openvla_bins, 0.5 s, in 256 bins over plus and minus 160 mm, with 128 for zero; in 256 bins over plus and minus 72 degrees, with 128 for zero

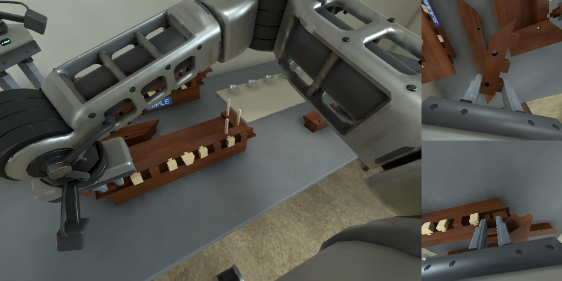R -191 80 342, -19 41 89, -88 34 -34, 19. L -365 -90 375, 0 70 72, -5 72 -70, 39. Base. Head -24 46. Camera 1226, 0 -69 -72

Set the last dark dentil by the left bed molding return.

129 131 131 131 128 128 1 128 128 128 128 128 128 67 128 128 128 128 128
